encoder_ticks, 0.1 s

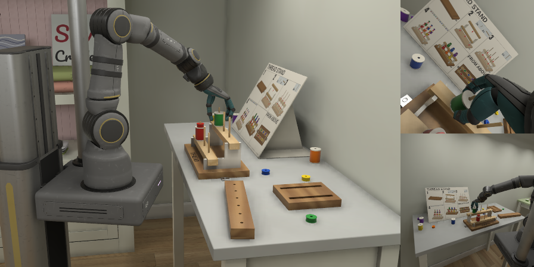R joints -36 0 20 117 -37 39 64, 337 318 128, 0 0 -100, 96 29 0, 37, tips 12 15 105, 20 65 105, 5 64 105. Torso joints 496. Base. Camera 455 -1139 465, -12 96 -26, 99 12 0
1637,2051,2281,3378,1625,2490,2777,37,12,15,105,20,65,105,5,64,105,496,0,0,2048

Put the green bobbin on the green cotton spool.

1637,2050,2281,3378,1625,2490,2777,40,12,13,105,20,65,105,5,66,105,496,0,0,2048
